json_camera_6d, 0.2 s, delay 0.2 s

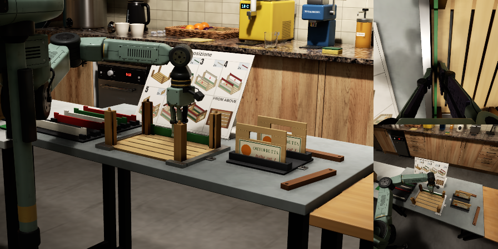R -20 24 1996, -1 97 24, -61 18 -77, 14. Base. Camera 522, 1 -97 -24
{"arm": {"position": [-0.020, 0.024, 1.996], "rotation": [0.794, 0.152, -0.589, -0.608, 0.184, -0.772], "gripper": 0.014}, "base": [0.000, 0.000, 0.000]}

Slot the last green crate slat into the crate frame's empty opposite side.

{"arm": {"position": [-0.020, 0.012, 1.993], "rotation": [0.794, 0.151, -0.589, -0.608, 0.184, -0.772], "gripper": 0.026}, "base": [0.000, 0.000, 0.000]}
